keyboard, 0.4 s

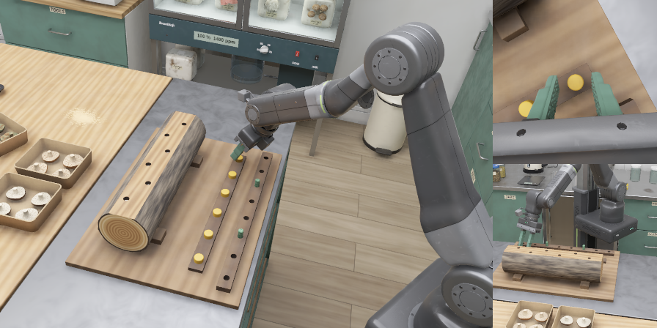R 56 779 992, -35 90 27, 61 0 79, 38. Camera 838, 6 64 77, 100 -9 0

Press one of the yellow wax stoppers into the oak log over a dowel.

> a2 f12 w2
